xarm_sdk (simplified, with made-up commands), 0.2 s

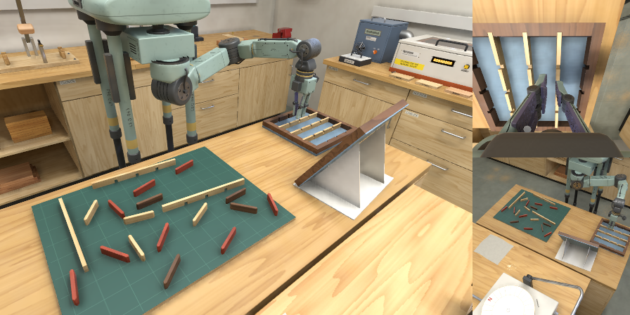R 468 429 79, 0 1 -100, -100 -2 0, 15. Base. Camera 1146 -441 548, -65 53 -55, 61 79 4
arm.set_servo_cartesian([468.0, 429.1, 78.6, -179.9, 0.5, -88.7])
arm.set_gripper_position(109)
base.move(0.0, 0.0, 0.0)

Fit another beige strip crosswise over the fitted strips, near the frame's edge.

arm.set_servo_cartesian([483.5, 376.5, 79.8, -180.1, 0.2, -89.7])
base.move(-0.1, 0.0, 0.0)
